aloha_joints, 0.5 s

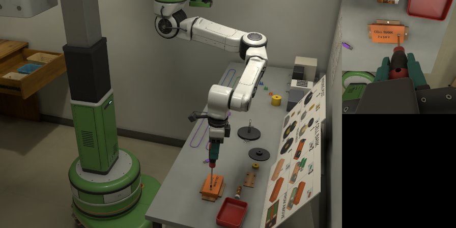R joints 10 85 101 87 -88 -78 -108, 606 -420 202, -4 -1 -100, 19 -98 0, 32. Torso joints 533. Base. Camera 774 -1530 1008, -24 83 -50, 96 28 -1
[0.179, 1.478, 1.767, 1.511, -1.528, -1.356, -1.888, 0.34, 0.533, 0.000, 0.000, 0.000]

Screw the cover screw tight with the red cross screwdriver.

[0.187, 1.462, 1.780, 1.493, -1.519, -1.348, -1.730, 0.23, 0.533, 0.000, 0.000, 0.000]
